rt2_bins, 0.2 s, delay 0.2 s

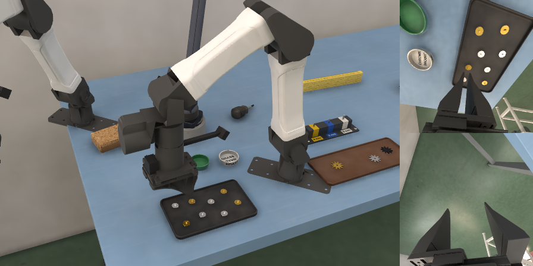R 398 -294 121, 6 2 -100, -7 100 2, 75. L 244 114 43, 2 -1 -100, 66 75 0, 10. Camera 875 401 694, -75 -31 -58, -38 92 0

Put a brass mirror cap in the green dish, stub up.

0 128 128 128 128 128 128 0 127 131 120 131 131 121 218
